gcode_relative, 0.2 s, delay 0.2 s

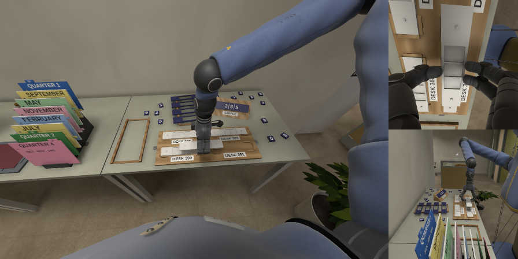R 494 -32 63, -1 2 -100, -100 -8 1, 40, tips 0 -32 159, 15 31 160, -15 31 160. Base. Head 1 50. Camera 133 -3 606, 64 1 -76, 1 -100 0

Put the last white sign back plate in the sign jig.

G91 G1 X3.6 Y-44.0 Z-5.9 A0.0 B0.0 C0.0 S25.8
